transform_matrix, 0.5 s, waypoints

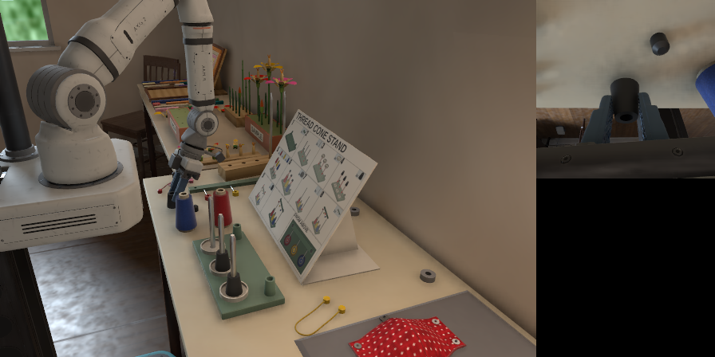R 265 186 44, -43 -8 -90, 17 -99 1, 27. Base. Camera 156 -894 576, 31 86 -41, 94 -34 1
matrix: 0.887 0.171 -0.428 0.265 0.150 -0.985 -0.082 0.186 -0.436 0.009 -0.900 0.044; gripper: 0.027
base: 0.000 0.000 0.000

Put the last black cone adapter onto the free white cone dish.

matrix: 0.893 0.105 -0.438 0.308 0.090 -0.994 -0.056 0.112 -0.441 0.010 -0.897 0.152; gripper: 0.021
